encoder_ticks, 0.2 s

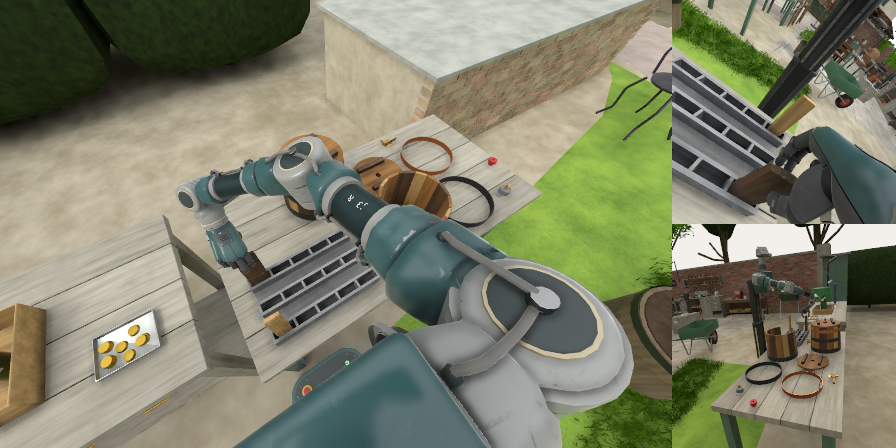R joints 74 1 -110 47 118 -91 -137, 491 34 195, 0 -1 -100, -100 0 0, 31, tips 15 23 124, 24 70 125, 6 70 125, -10 40 66, -21 39 59. Torso joints 900. Base. Head -31 58. Camera 114 -38 837, 45 -28 -85, -52 -85 0
2889,2059,797,2584,3389,1013,488,31,15,23,124,24,70,125,6,70,125,-10,40,66,-21,39,59,900,0,0,2048,1691,2705

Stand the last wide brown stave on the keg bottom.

2889,2059,797,2584,3390,1013,488,22,15,28,124,24,65,125,6,65,125,-10,40,66,-21,39,60,900,0,0,2048,1691,2705
